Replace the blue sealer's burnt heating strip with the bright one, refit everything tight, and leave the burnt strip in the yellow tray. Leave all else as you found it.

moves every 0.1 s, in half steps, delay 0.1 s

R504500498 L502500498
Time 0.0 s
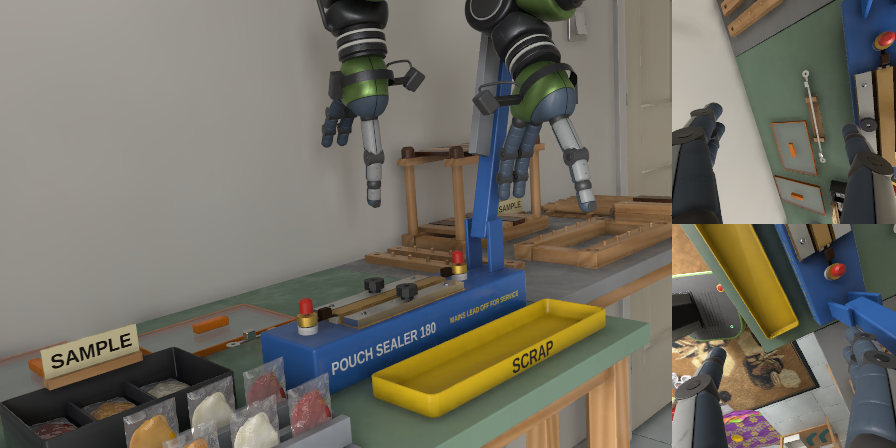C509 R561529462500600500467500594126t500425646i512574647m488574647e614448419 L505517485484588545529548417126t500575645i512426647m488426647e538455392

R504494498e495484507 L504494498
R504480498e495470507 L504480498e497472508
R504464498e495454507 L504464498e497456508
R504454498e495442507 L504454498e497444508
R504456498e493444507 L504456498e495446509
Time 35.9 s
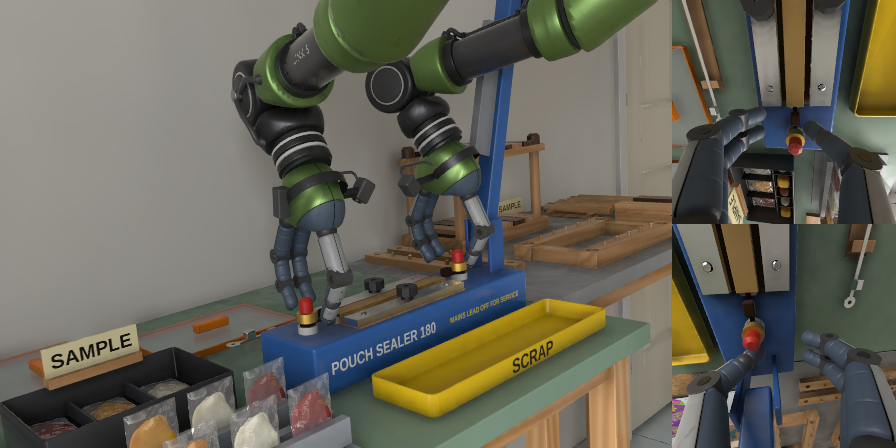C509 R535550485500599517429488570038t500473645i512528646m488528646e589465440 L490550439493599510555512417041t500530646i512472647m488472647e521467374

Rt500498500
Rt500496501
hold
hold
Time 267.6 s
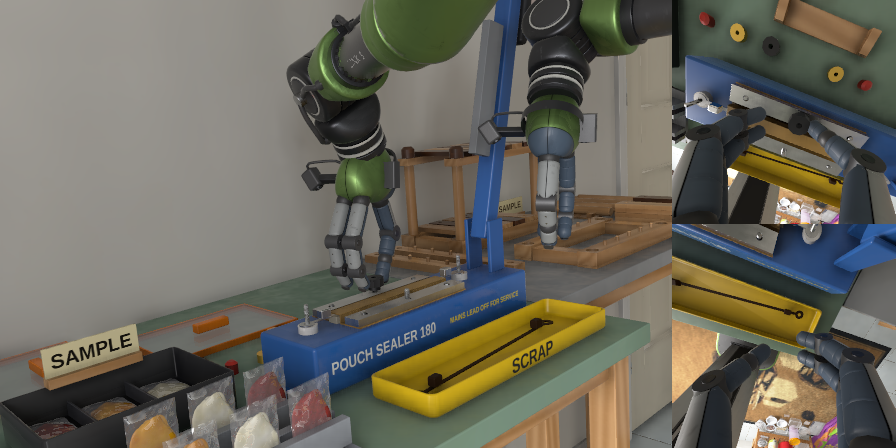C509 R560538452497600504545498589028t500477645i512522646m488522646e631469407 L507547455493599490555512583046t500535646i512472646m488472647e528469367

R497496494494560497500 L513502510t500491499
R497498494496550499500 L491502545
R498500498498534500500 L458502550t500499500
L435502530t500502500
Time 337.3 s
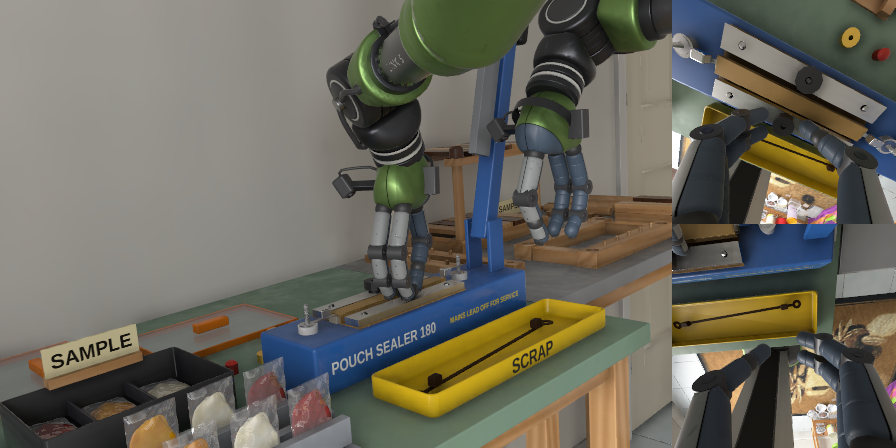C509 R560537451500600500575500566028t500477645i512522646m488522646e634469404 L517549450496600492547509588034t500526646i512475646m488475646e532471358

hold
Lt500495500i500504500m500504500
Lt500495500i500504500m500504500
Lt500495500i500504500m500504500
Lt500495500i500504500m500504500
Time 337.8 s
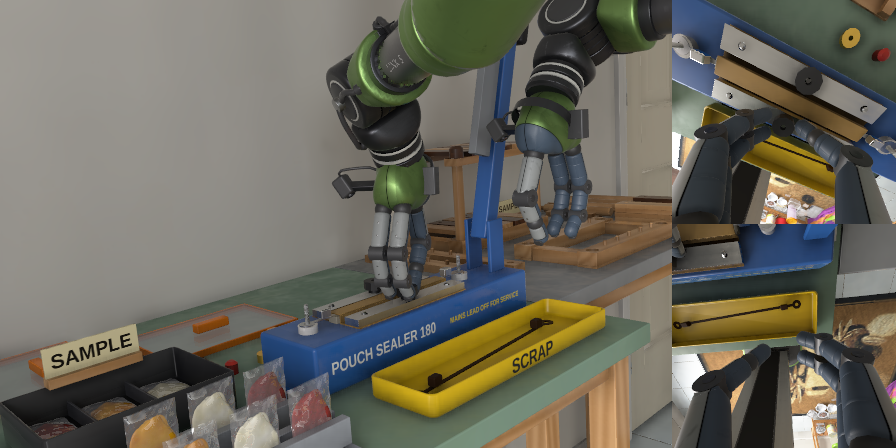C509 R560537452500600500575500566028t500477645i512522646m488522646e634469404 L517549450496600492547509588025t500521645i512479646m488479646e532471358

Lt500501500i500504500m500504500
Li500504500m500504500
Li500504500m500504500
L500502498i500499500m500504500
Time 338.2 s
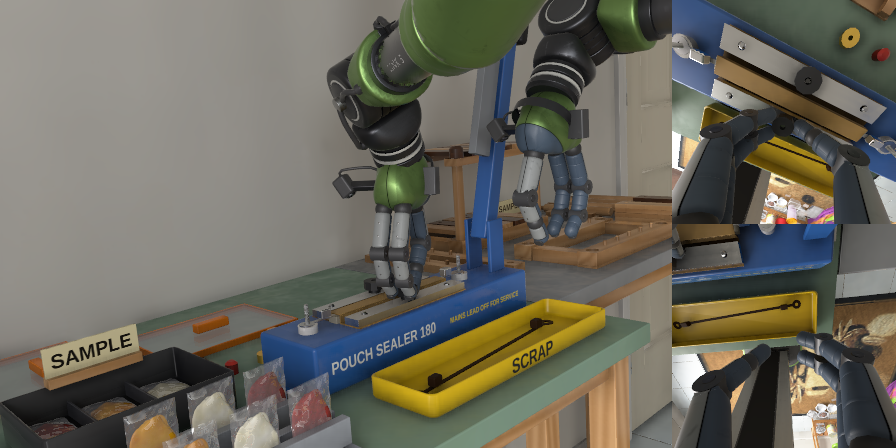C509 R560537452500600500575500566028t500477645i512522646m488522646e634469404 L517549450496600492547509588019t500519646i512483646m488483646e532471358

Lt500499500i500501500m500500499
Lt500484494i500511496m500510496
Lt500470484i500523489m500521490
Lt500462476i500530484m500529485
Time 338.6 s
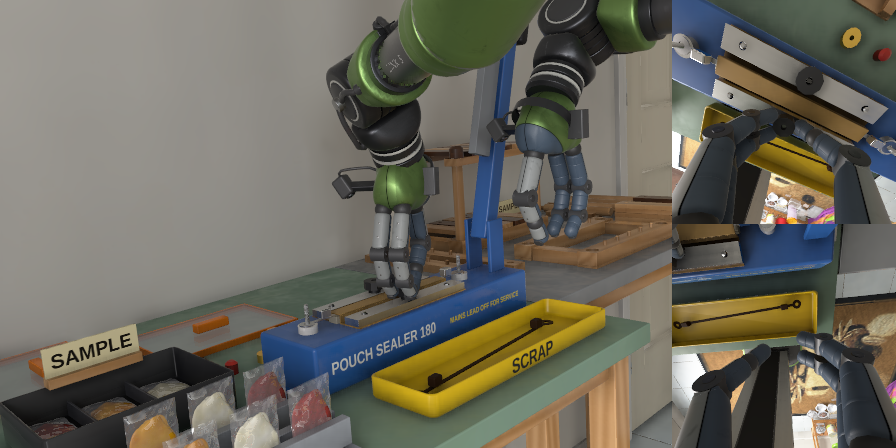C509 R560537451500600500575500566028t500477645i512522646m488522646e634469404 L517549450496600492547509588016t500518645i512486646m488486646e532471358

L502502498500526500500
L501500496500570500500t500466479m500529485
L501500496500612500500
L501500496500640500500
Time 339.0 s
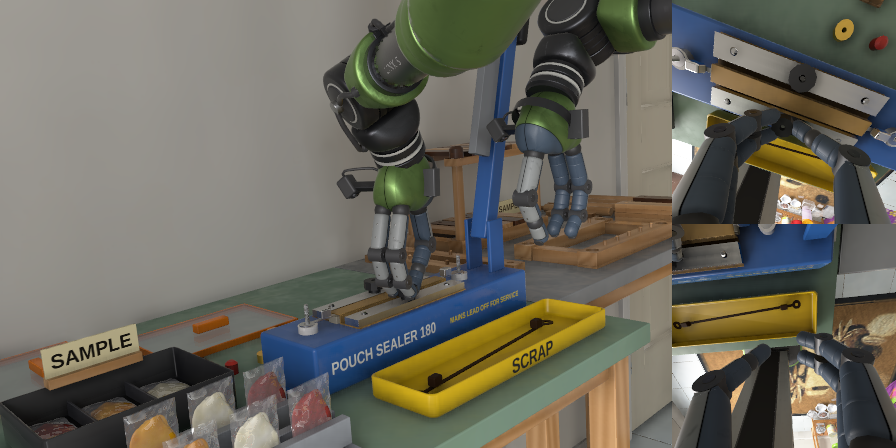C509 R560537452500600500575500566028t500477645i512522646m488522646e634469404 L517550450494599492562510578012t500516643i512487645m488487645e532470359

L501500496502628498500
L500500496502588498500
L500500498
hold
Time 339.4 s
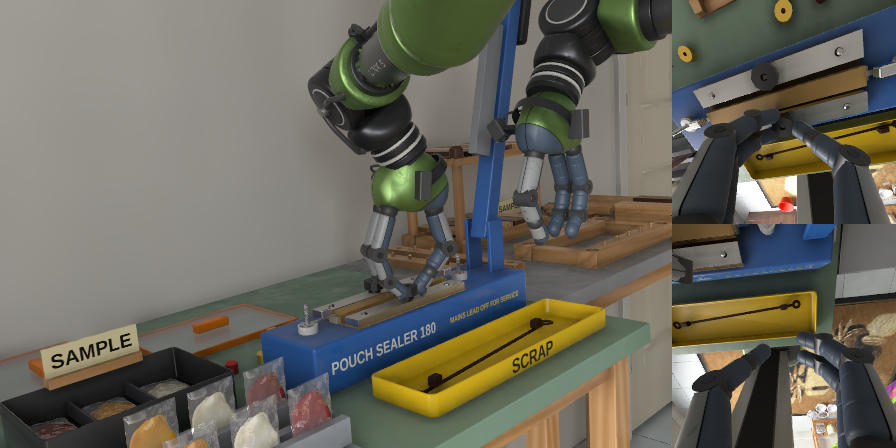C509 R560537452500600500575500566028t500477645i512522646m488522646e634469404 L517550450491600497595510528012t500516643i512487645m488487645e529469366

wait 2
L500500498500502500500
hold
Lt500482492i500515494m500515494
Lt500499500i500501500m500501500
Lt500501500i500499500m500499500
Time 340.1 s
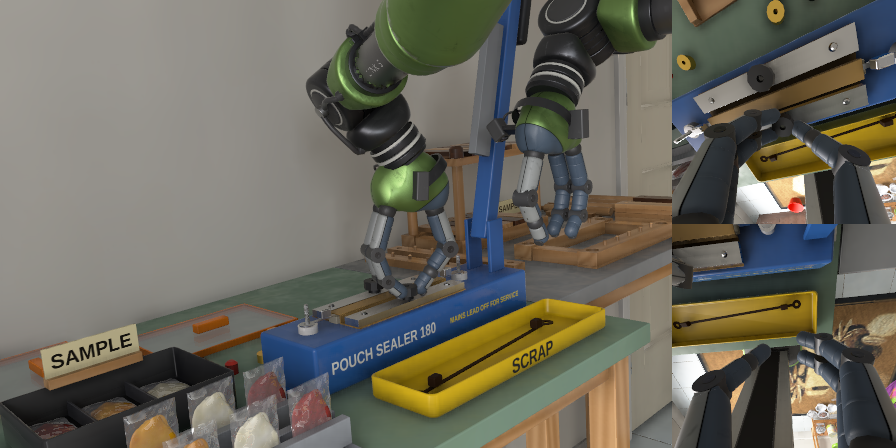C509 R560537452500600500575500566028t500477645i512522646m488522646e634469404 L517550450491600498597510524012t500516643i512487645m488488645e529469367

Lt500502500i500498500m500497500
Lt500503499i500497499m500496499
Lt500506500i500491500m500491500
Lt500509501i500489500m500489500
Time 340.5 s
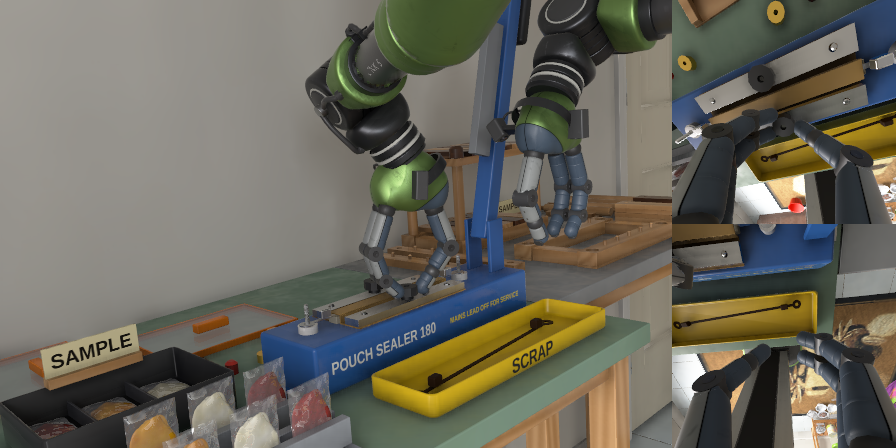C509 R560537451500600500575500566028t500477645i512522646m488522646e634469404 L517550450491600498597510524018t500519644i512484646m488484646e529469367

Lt500506502i500492501m500492501
Lt500502502m500496501
Lt500500501
hold
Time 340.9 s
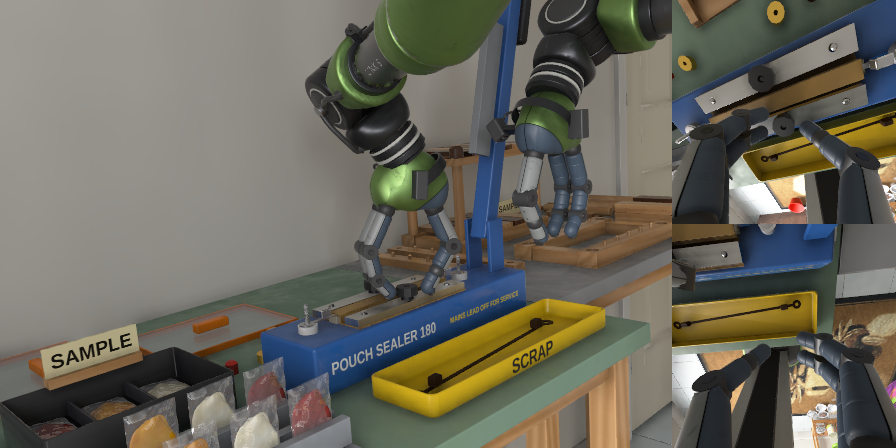C509 R560537451500600500575500566028t500477645i512522646m488522646e634469404 L517549450491600498597509524034t500526645i512475646m488475646e529469367

hold
L500502500500476500500
L498504500500430500500t500501501
L498504500500388500500
L498504500500360500500
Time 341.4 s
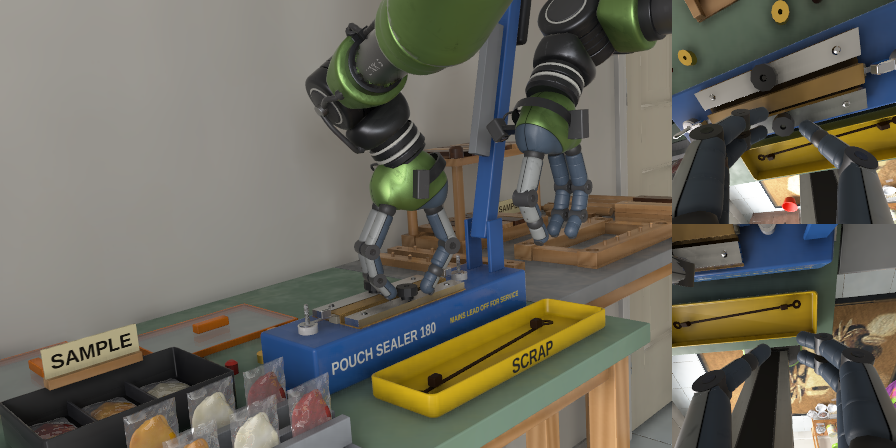C509 R560537452500600500575500566028t500477645i512522646m488522646e634469404 L517549450491600497594509534034t500525645i512475647m488475647e529469366

L500504500500372500500
L500504502502412500500
Lt500502500
hold
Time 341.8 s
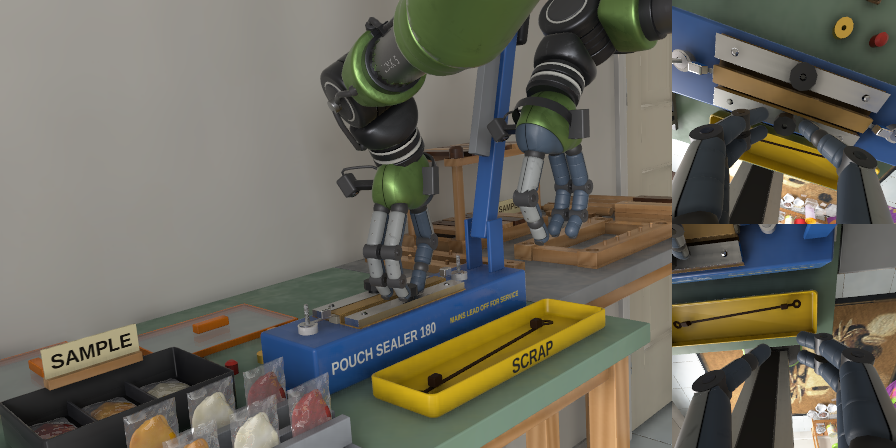C509 R560537451500600500575500566028t500477645i512522646m488522646e634469404 L517549450495600491554510584034t500525646i512475647m488475647e532470359

hold
hold
Lt500503501
Lt500496500i500505500m500505500
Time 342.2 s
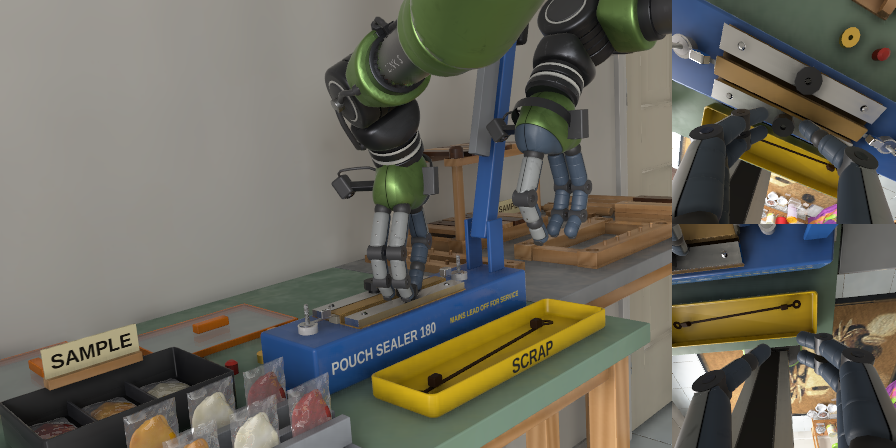C509 R560537452500600500575500566028t500477645i512522646m488522646e634469404 L517549450496600492547509588034t500526645i512475647m488475647e532471358

hold
Lt500495500i500505500m500505500
Lt500495500i500505500m500505500
Lt500496500i500505500m500505500
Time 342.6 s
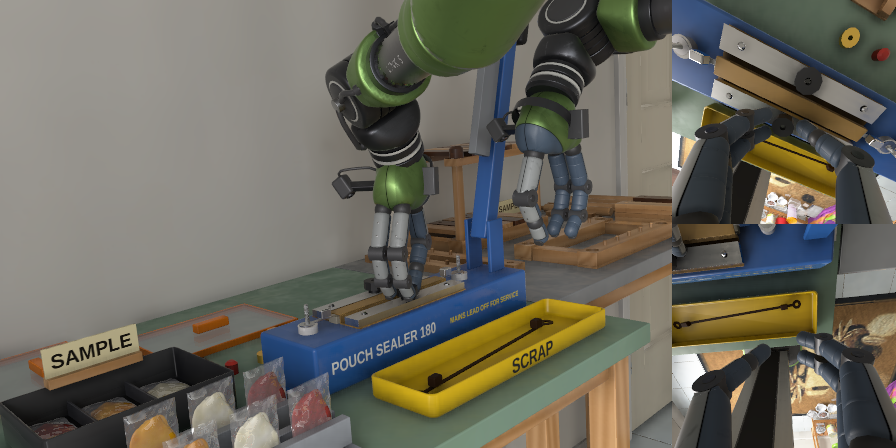C509 R560537452500600500575500566028t500477645i512522646m488522646e634469404 L517549450496600492547509588025t500522645i512479647m488479647e532471358

L502502498t500495500i500505500m500505500
Lt500495500i500505500m500505500
Lt500501500i500505500m500505500
Lt500499500i500501500m500501500
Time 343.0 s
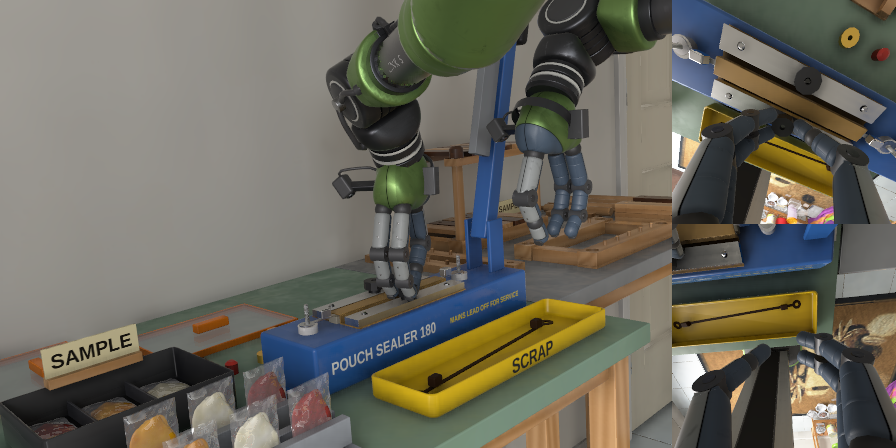C509 R560537451500600500575500566028t500477645i512522646m488522646e634469404 L517549450496600492547509588017t500518646i512484647m488484647e532471358

Lt500485493i500511495m500512495
Lt500470484i500522489m500523489
Lt500461475i500530484m500530483
L500500498500524500500t500463476i500528485
L500500496500570502500t500465477
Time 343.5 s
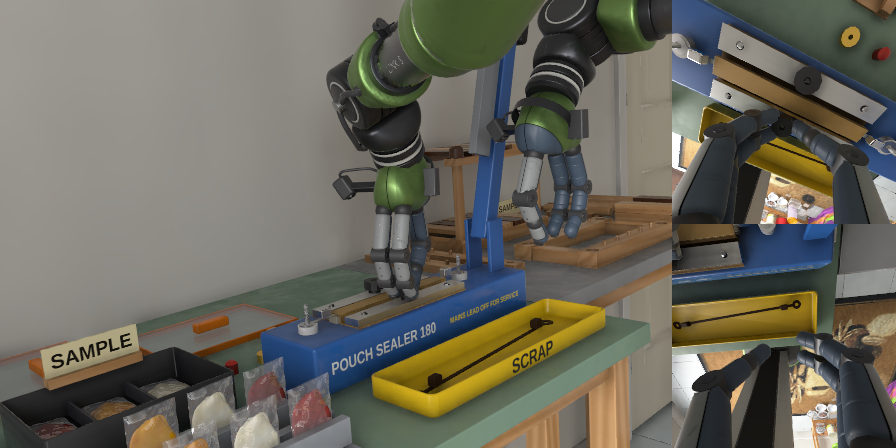C509 R560537452500600500575500566028t500477645i512522646m488522646e634469404 L517550450496600492548509587012t500515644i512487646m488486646e532471358

L501500496500612502500t500465478i500528485
L501500494500642500500
L500500496500628498500
L500498496500588496500
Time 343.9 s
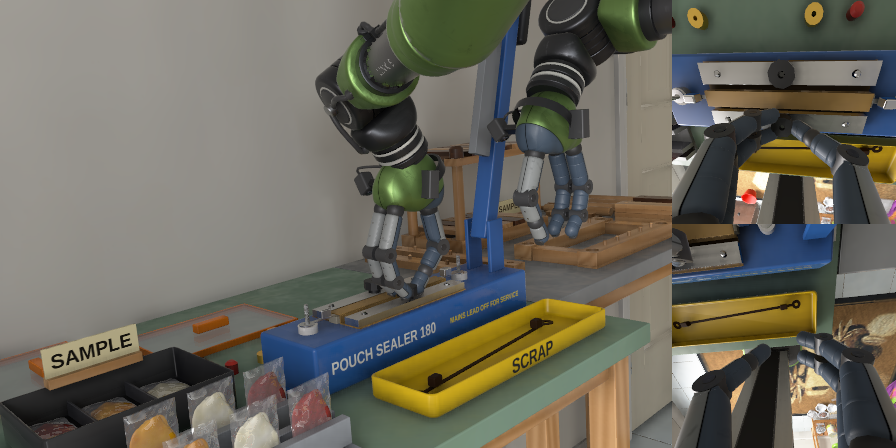C509 R560537452500600500575500566028t500477645i512522646m488522646e634469404 L517550450491599495586511550012t500515644i512487646m488487646e530470363

L500498498502546498500
hold
hold
L498500498
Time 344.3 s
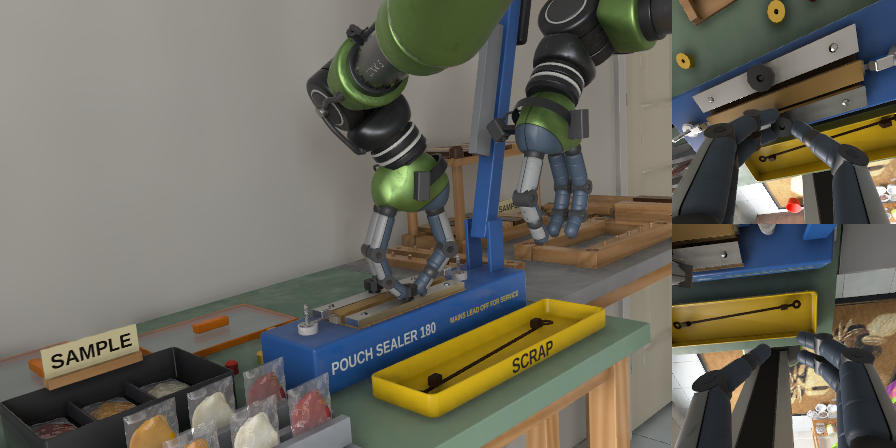C509 R560537452500600500575500566028t500477645i512522646m488522646e634469404 L517550450491600498596509525012t500515644i512486646m488487646e529469367

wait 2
Lt500481491i500516493m500515494
Lt500499500i500501500m500501500
Lt500501500i500499500m500499500
Lt500502500i500498500m500497500
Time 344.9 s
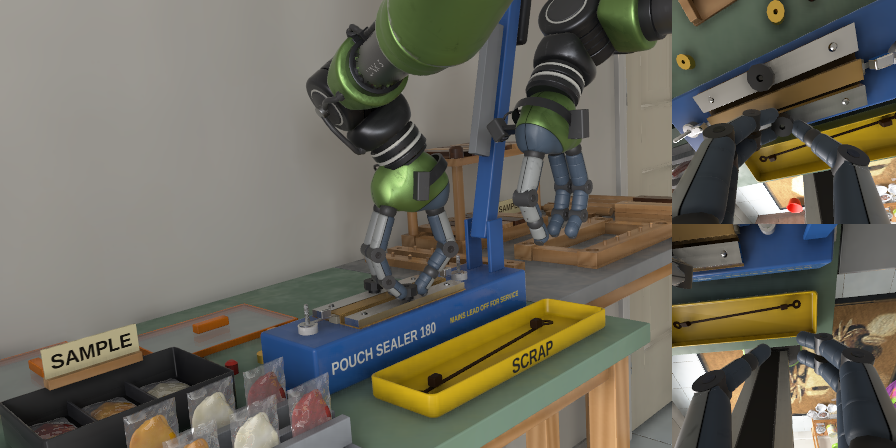C509 R560537451500600500575500566028t500477645i512522646m488522646e634469404 L517550449491600498596509525014t500517644i512485646m488486646e529469367

Lt500503500i500497500m500496500
Lt500507500i500491500m500491500
Lt500509500i500491500m500490500
Lt500507501i500493500
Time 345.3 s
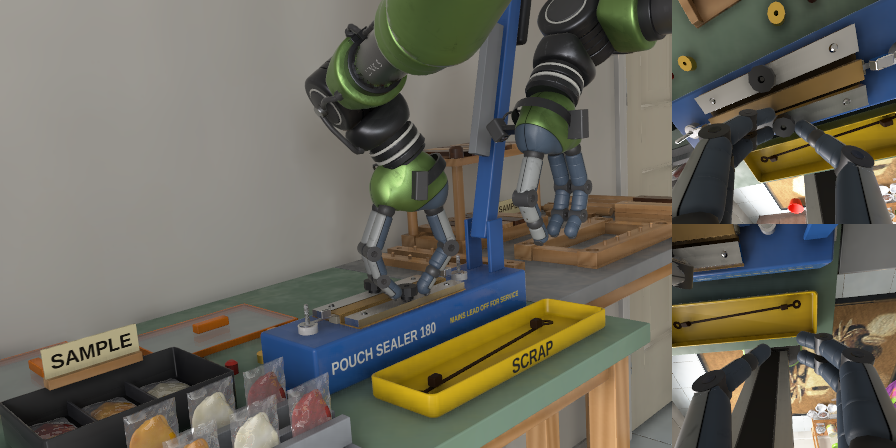C509 R560537452500600500575500566028t500477645i512522646m488522646e634469404 L517550450491600498597509524025t500522644i512480646m488480646e529469367

Lm500496500
Lt500502501
L502502498t500502501
hold
L500502498498476500500t500502501
L500504500498432500500
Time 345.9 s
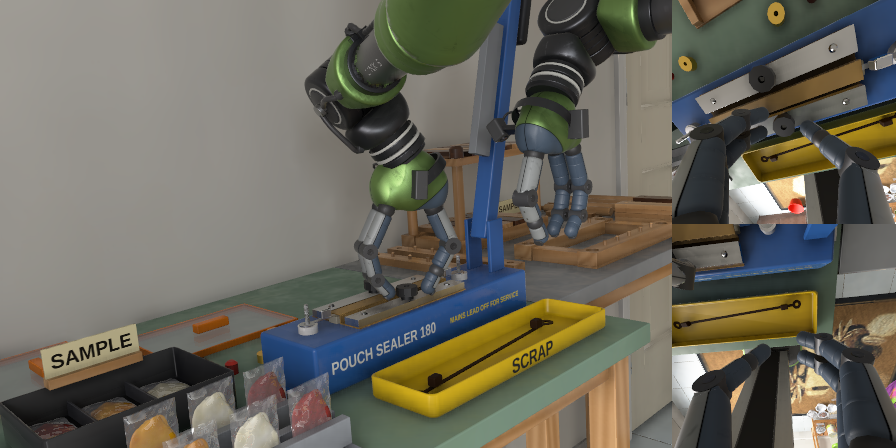C509 R560537451500600500575500566028t500477645i512522646m488522646e634469404 L517549450491600498597509524035t500527645i512475646m488475646e529469367

L500504500500388500500
L500504500500358500500
L500504500502372500500
L500504502502412500500
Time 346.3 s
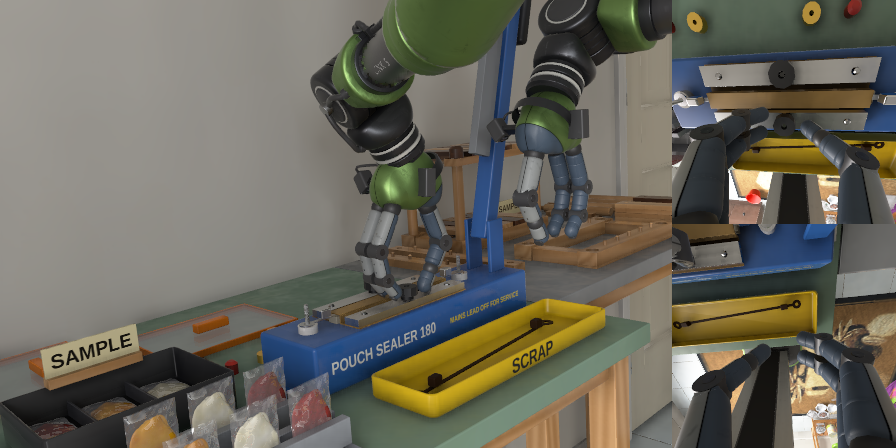C509 R560537451500600500575500566028t500477645i512522646m488522646e634468404 L517549449493599493577510563036t500527646i512475646m488475646e530470362

hold
hold
hold
hold
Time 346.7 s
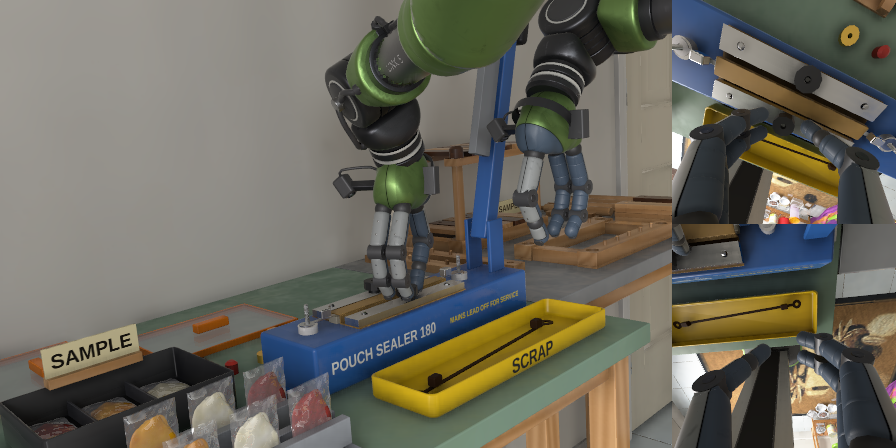C509 R560537451500600500575500566028t500477645i512522646m488522646e634469404 L517549450496600492548509587036t500527646i512475646m488475646e532471358

hold
Lt500495500i500504500m500504500
hold
Lt500495500i500504500
Lt500495500i500504500m500504500
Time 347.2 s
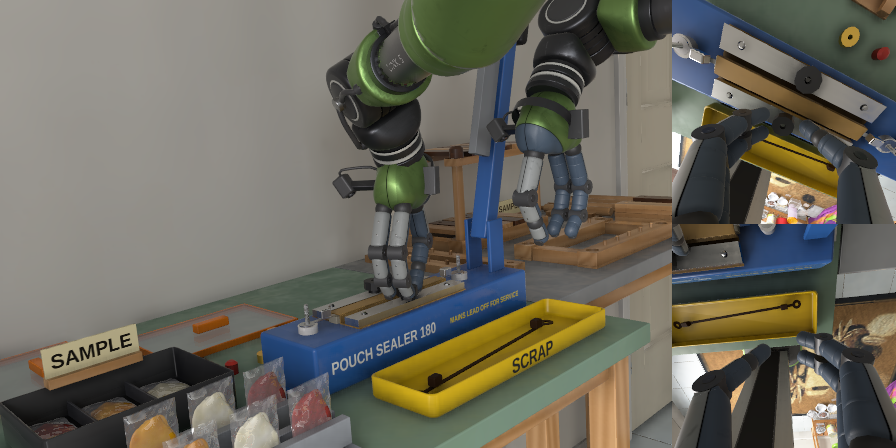C509 R560537451500600500575500566028t500477645i512522646m488522646e634469404 L517549450496600492548509587031t500524646i512477646m488477646e532471358

Lt500495500i500504500m500504500
Lt500495500i500504500m500504500
Lt500495500i500504500m500504500
Lt500498500i500504500m500504500
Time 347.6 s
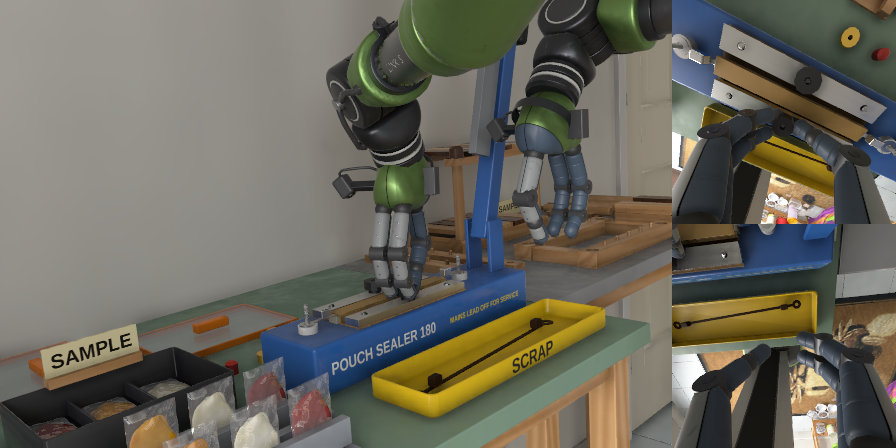C509 R560537451500600500575500566028t500477645i512522646m488522646e634469404 L517549450496600492548509587021t500519646i512482646m488481646e532471358

Lt500500499i500504500m500504500
Li500505500m500499500
Lt500492497i500505498m500505498
Lt500476489i500515493m500516493
Lt500465480i500524487m500526488
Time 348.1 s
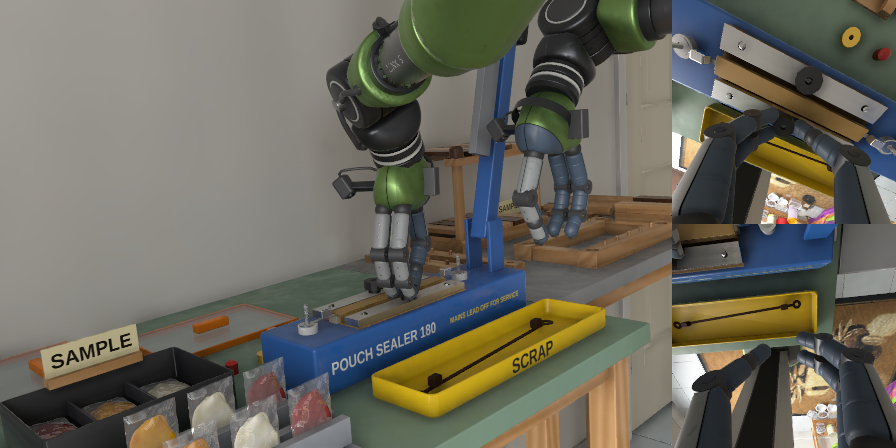C509 R560537451500600500575500566028t500477645i512522646m488522646e634469404 L517550450496600492548509587016t500518645i512486646m488484646e532471358

Lt500470484i500521490m500522491
L500500496500524500500t500468482i500524488m500524489
L500500496500570500500t500466479i500527486m500527487
L501500496500612500500t500464477i500528484m500528485
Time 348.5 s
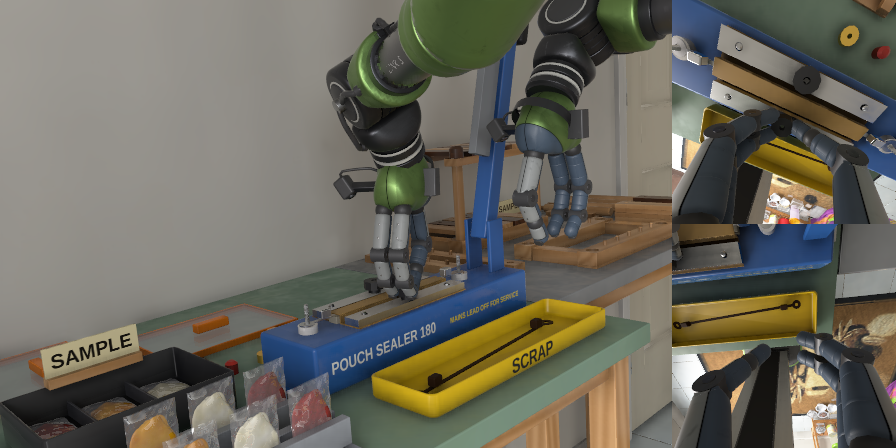C509 R560537452500600500575500566028t500477645i512522646m488522646e634469404 L517550450495600492552510585012t500515644i512487646m488486646e532471359

L501500496500642500500
L500500496502630500500m500527486
L500500496502590498500
hold
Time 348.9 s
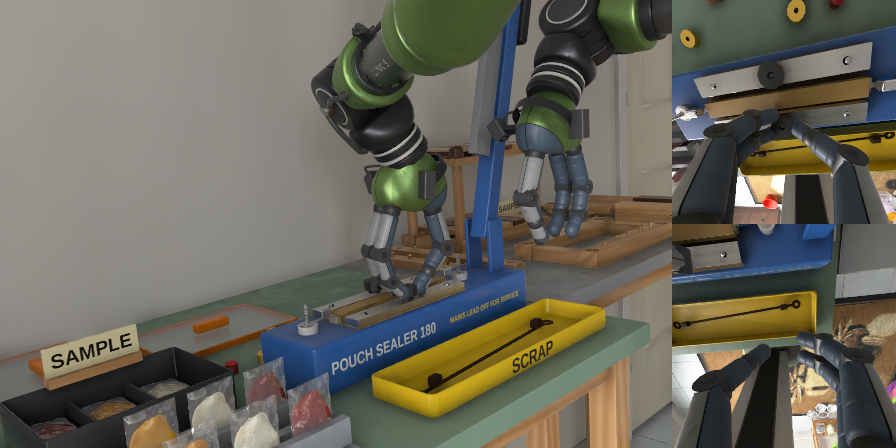C509 R560537452500600500575500566028t500477645i512522646m488522646e634469404 L517550450490599496592510537012t500515644i512486646m488486645e530470365

L498500498500522498500
hold
Li500531483
hold
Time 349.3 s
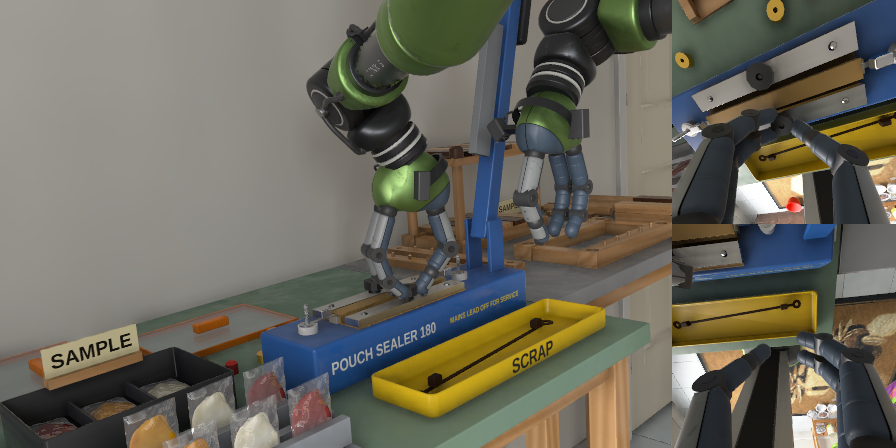C509 R560537451500600500575500566028t500477645i512522646m488522646e634469404 L518550449491600498596509525013t500515644i512484646m488487645e529469367

Lt500481491i500517493m500513494
Lt500499500i500501500m500499500
Lt500501500i500499500m500498500
Lt500502500i500497500m500497500
Lt500502500i500496500m500497500
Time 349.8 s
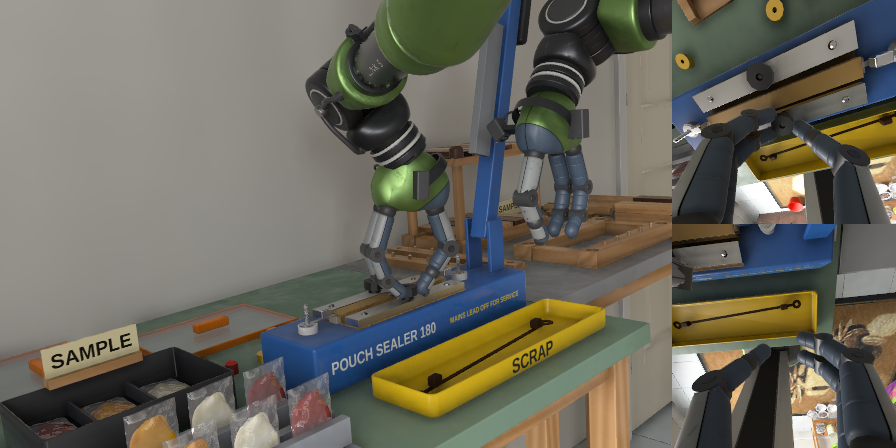C509 R560537451500600500575500566028t500477645i512522646m488522646e634469404 L517550449491600498597509524017t500518645i512483646m488485646e529469367

Lt500506500i500493500m500492500
Lt500508500m500491500
Lt500508500i500495500
Lt500506501m500496501
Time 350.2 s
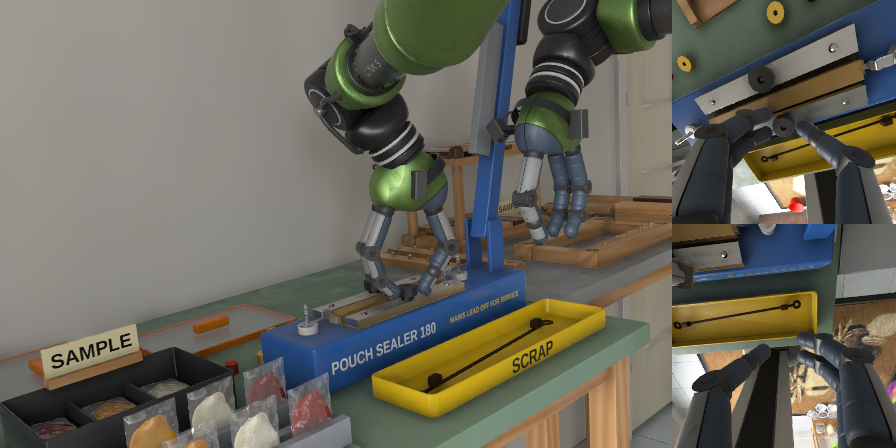C509 R560537452500600500575500566028t500477645i512522646m488522646e634469404 L517550450491600498597509523028t500523645i512478646m488479646e529469367

Lm500499501
hold
Lt500502501
L502502498500486500500
L500502498500460500500
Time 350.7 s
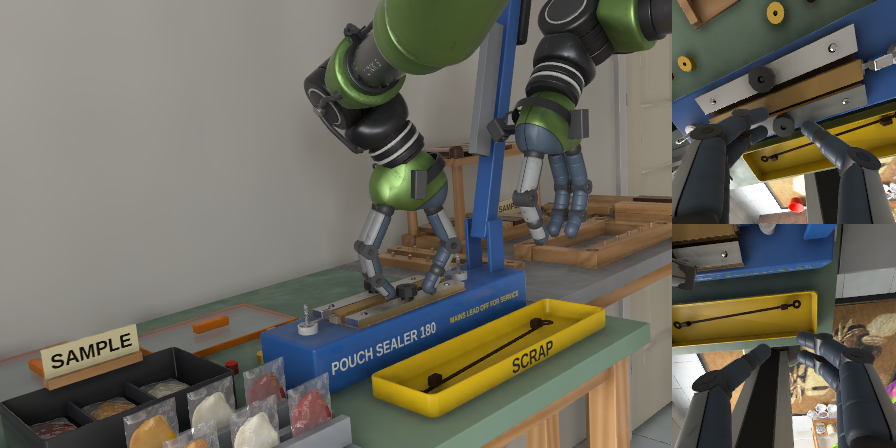C509 R560537451500600500575500566028t500477645i512522646m488522646e634469404 L517549450491600498597509524036t500528645i512475646m488475647e529469367

L500504500500434502500t500501501
L500504500500418502500
L500504500500424502500
L500504500500448500500
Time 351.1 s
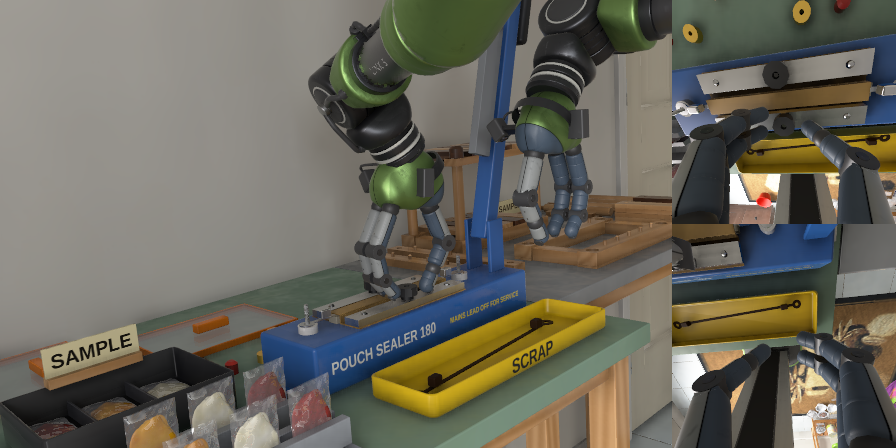C509 R560537451500600500575500566028t500477645i512522646m488522646e634469404 L517549450492600495585510553036t500528646i512475646m488475647e530470364

hold
L500504500t500501500
Lt500500499
Lt500500499
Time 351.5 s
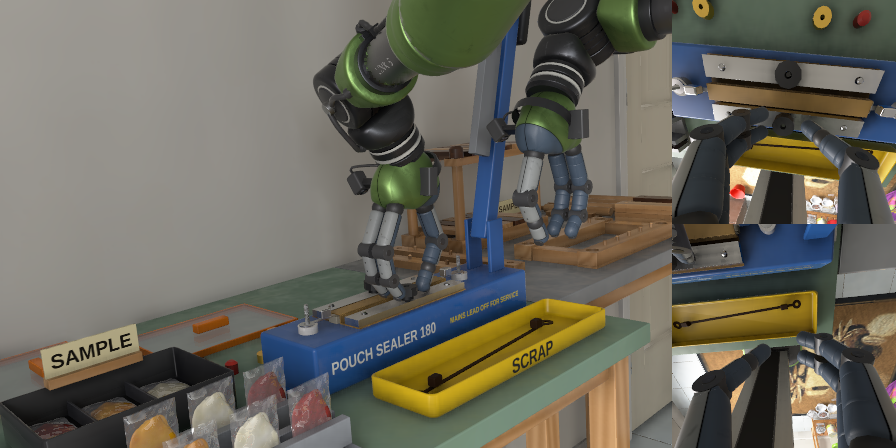C509 R560537451500600500575500566028t500477645i512522646m488522646e634469404 L517549450493600494575509566036t500528646i512475646m488475647e531470362

Lt500499500
Lt500496500i500505500m500505500
hold
Lt500495500m500505500
Lt500496500i500505500m500506500
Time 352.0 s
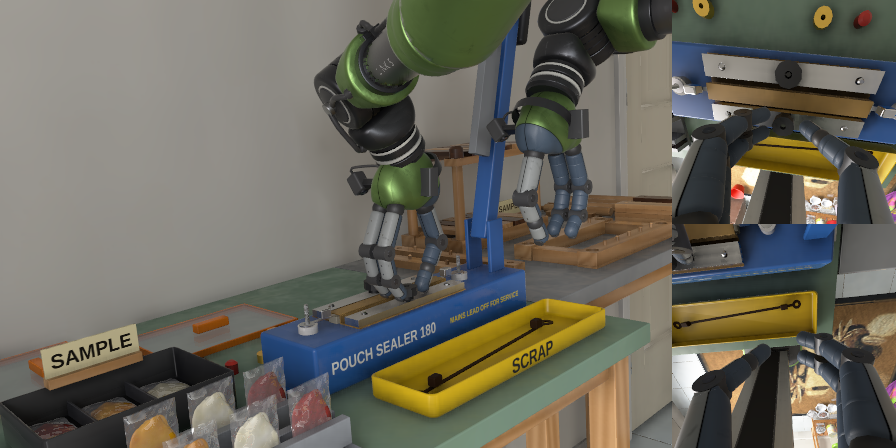C509 R560537451500600500575500566028t500477645i512522646m488522646e634469404 L517549450493600494574509566030t500525645i512478646m488478647e531470362

Lt500496500i500505500m500505500
Lt500496500i500505500m500505500
Lt500496500i500505500m500506500
Lt500496500i500505500m500506500
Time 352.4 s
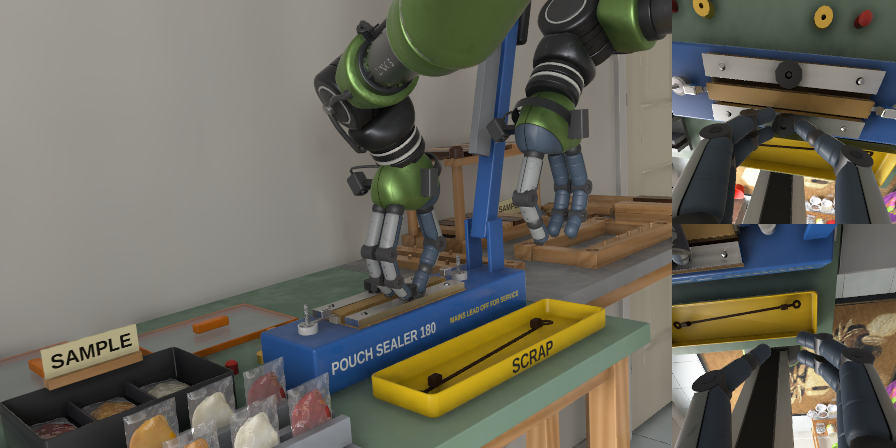C509 R560537451500600500575500566028t500477645i512522646m488522646e634469404 L517549450493600494574509566020t500521645i512483647m488484647e531470362

Lt500500501i500501500m500501500
Lt500486494i500511495m500512495
Lt500472484i500522489m500523488
Lt500463475i500530483m500531482
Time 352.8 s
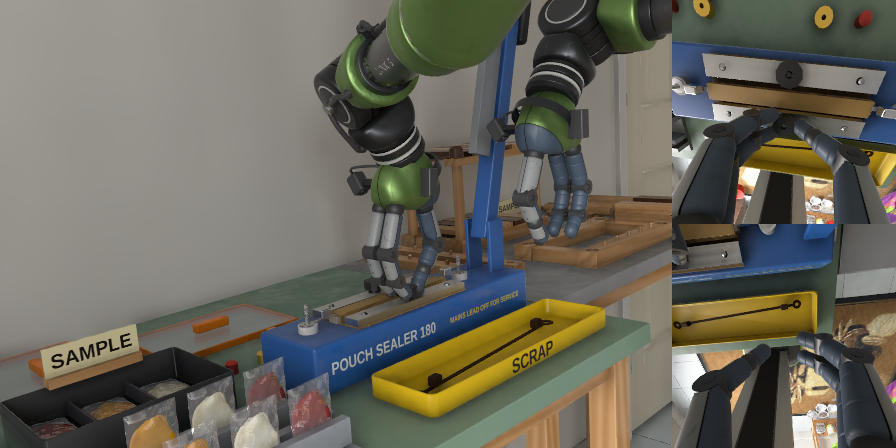C509 R560537451500600500575500566028t500477645i512522646m488522646e634469404 L517549450493600494574509566015t500518645i512486646m488486647e531470362

L500500498500514500500t500465477i500528485
L500500498500540500500i500529485
L500500498500566500500t500466479
L500500496502582500500m500530483
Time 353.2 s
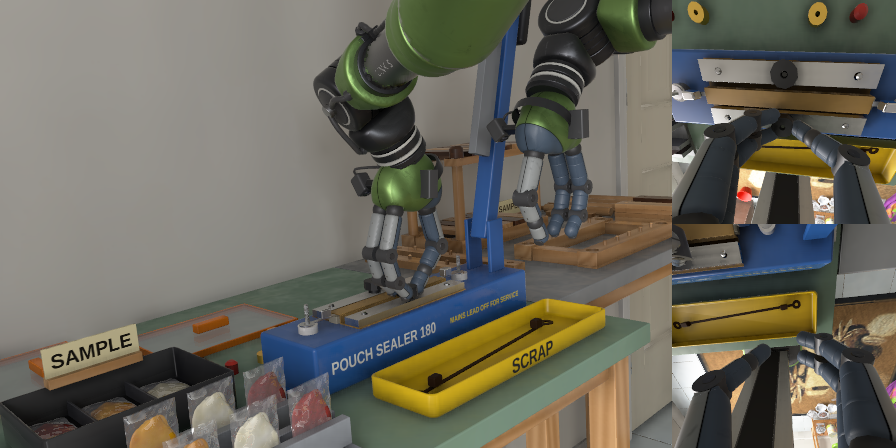C509 R560537452500600500575500566028t500477645i512522646m488522646e634469404 L517550450492600494581510558011t500516643i512487645m488487646e530470362

L500498498502574500500
L498500498502552500500
L498500500i500531483m500528485
Li500533482m500525486
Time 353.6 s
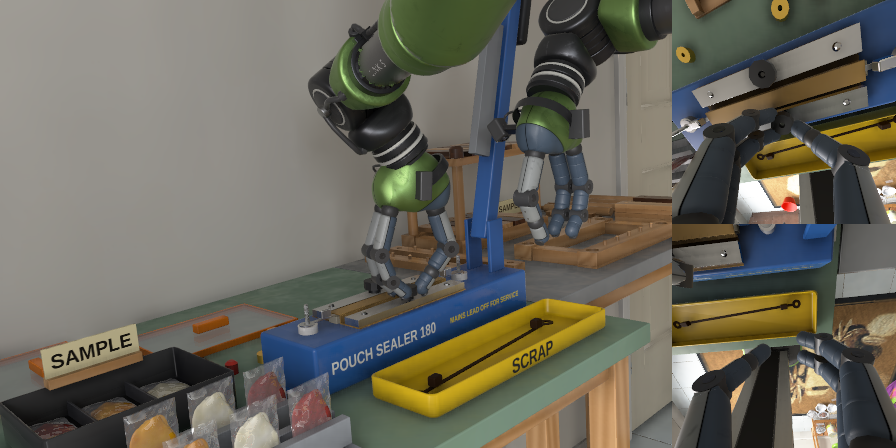C509 R560537451500600500575500566028t500477645i512522646m488522646e634469404 L518550449491600497596510527011t500515643i512484647m488491645e529469366

Li500534481m500521488
hold
hold
Lt500482491i500519492m500510495
Lt500501500i500501500m500501500
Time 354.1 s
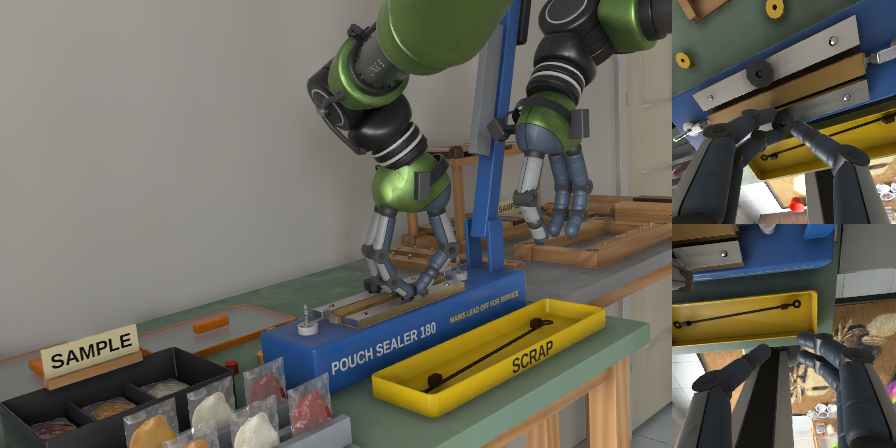C509 R560537451500600500575500566028t500477645i512522646m488522646e634469404 L517550449491600498597510523011t500516643i512484647m488493645e529469367

Lt500501500i500499500m500499500
Lt500502500i500497500m500498500
Lt500502500i500496500m500497500
Lt500505501i500494500m500489501
Lt500507501m500485501
Lt500508501i500497499m500484501
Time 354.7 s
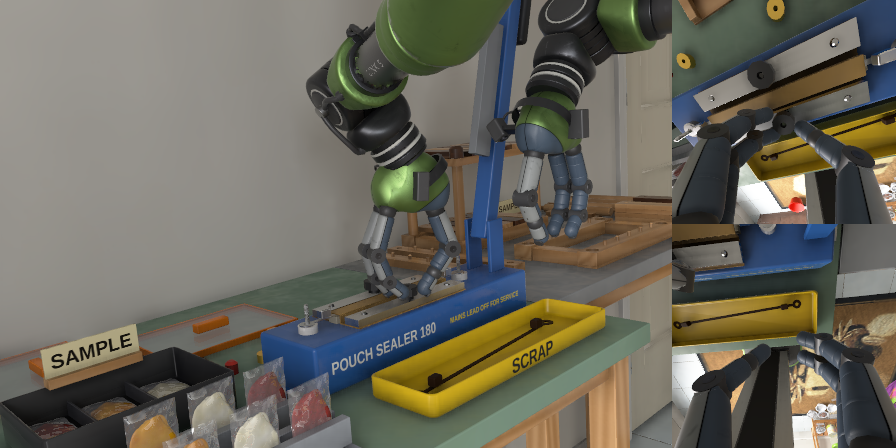C509 R560537451500600500575500566028t500477645i512522646m488522646e634469404 L517550449491600498597510524022t500521644i512479647m488486645e529469367

Lt500504501m500489501
Lt500502501m500497501
Lt500501501m500502500
Lm500503500
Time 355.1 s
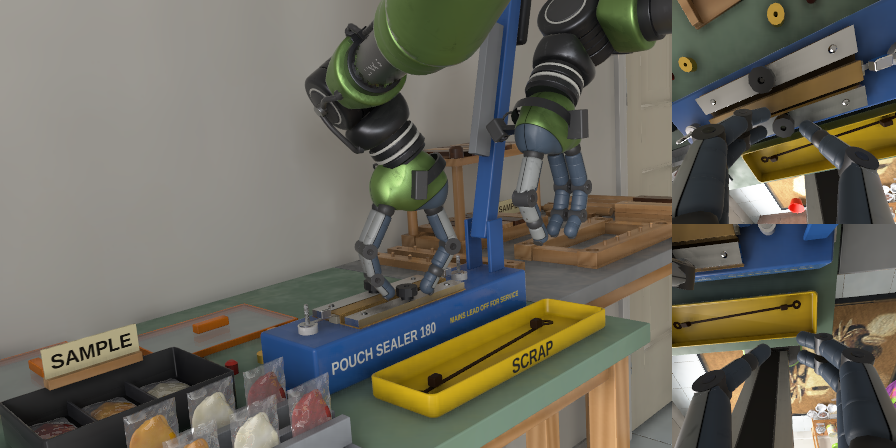C509 R560537452500600500575500566028t500477645i512522646m488522646e634469404 L517549450491600498597510524033t500526645i512477646m488474646e529469367

R488502499500502500500 L502492498
R466504504500506500500 L500476498t500502501
R437504510500510500500 L488462499500492500500t500500501
R405506514502514498500 L466456502500476498500t500497500
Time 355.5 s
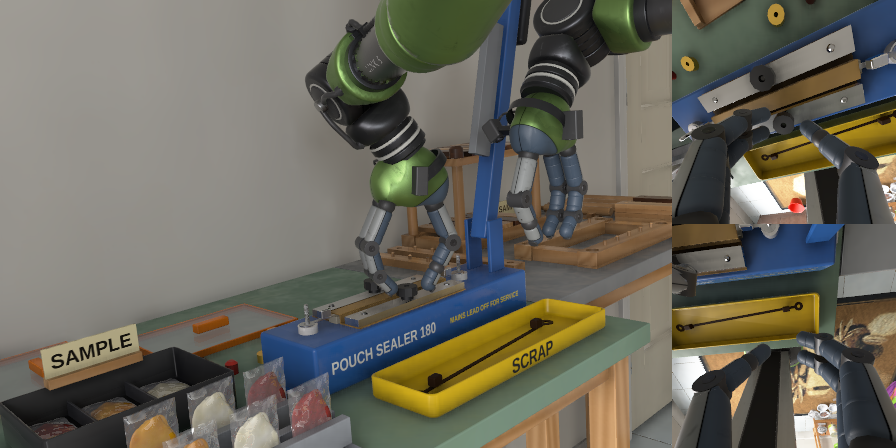C509 R557537452500600500576500565028t500477645i512522646m488522646e634469405 L517547450491600498597510524033t500527646i512477646m488477646e529469367

R381508519500518498500 L436464504500456498500
R362508521500522498500 L408480505501438496500
R355510530500526498500 L388494508501426496500
R356512542500530498500 L378502507503418496500
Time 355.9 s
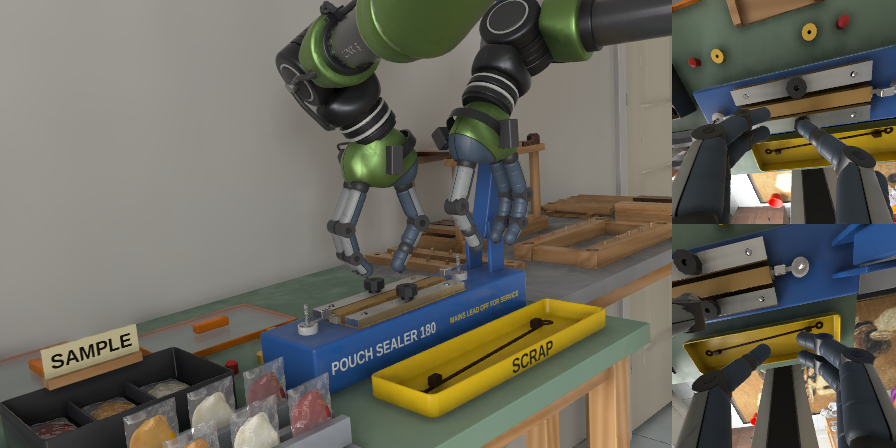C509 R540539455502600500582499557028t500477645i512522646m488522646e625471415 L508542450493600496589508545030t500524646i512477646m488477646e528469366

R362514557500536498500 L376506507504416498500i500501501
R372516574500542498500 L376506505504414498500
R377520586500544498500 L382514506504418500500
R382526591500546498500 L388530506504422500500
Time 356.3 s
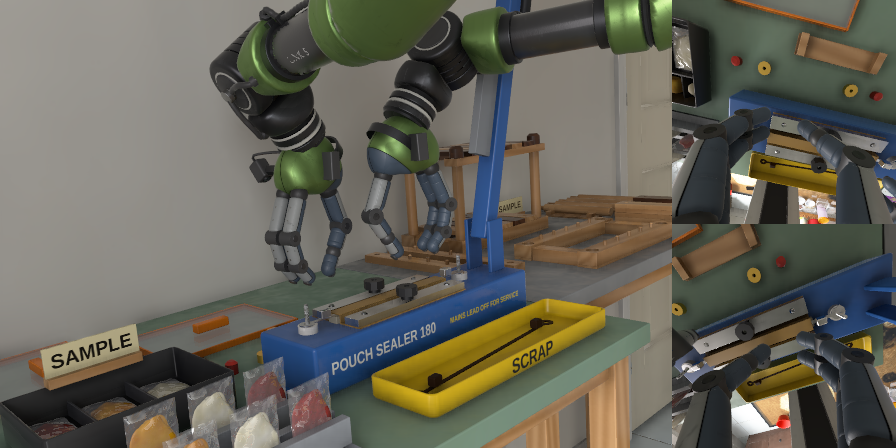C509 R518541464504600499591497541028t500477645i512522646m488522646e607471426 L488543452497600495561505579030t500524646i512477647m488477646e523468367

R401546581500538500500 L412554503504438500500
R430576557500528500500 L444576503
R464596533 L474586499502482502500
R486598514 L492580499
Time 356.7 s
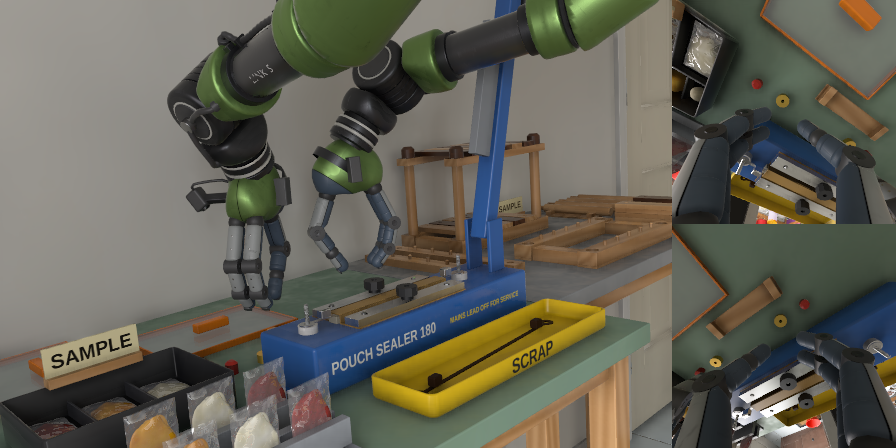C509 R503549476504600497597496522028t500477645i512522646m488522646e589465437 L475551452500600496533504594029t500524646i512478647m488477646e518467371

R499578504 L500562498
L502536498
hold
hold
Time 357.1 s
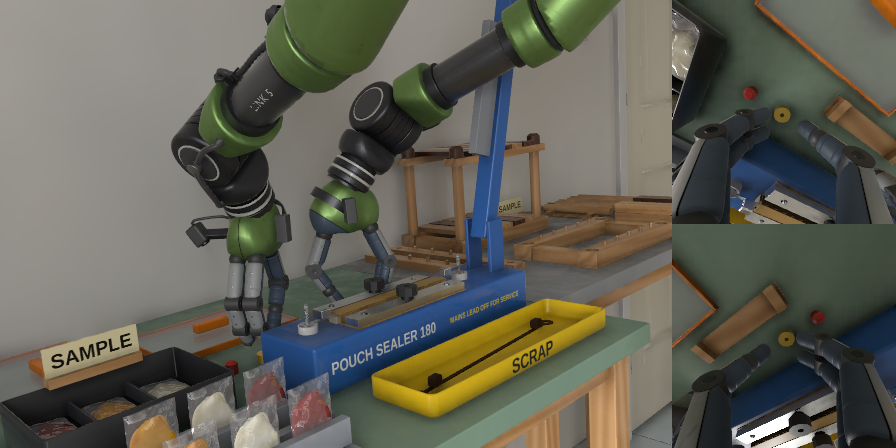C509 R502560477504600497598496520028t500477645i512522646m488522646e581461442 L474560452499600497532504595029t500524646i512478647m488477646e515465375

R502504498
R502502500500502500500
hold
hold
hold
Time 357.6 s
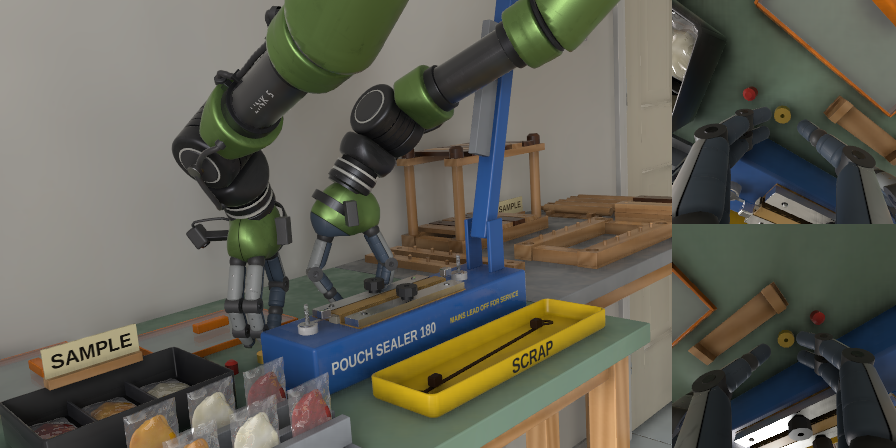C509 R502560477504600497598496520028t500477645i512522646m488522646e580461443 L474560452499600497532503595029t500524646i512478647m488477646e515465375

R504520498 L500518498
R504534498 L500534498
R504540498 L500540498
R502534500 L500534498
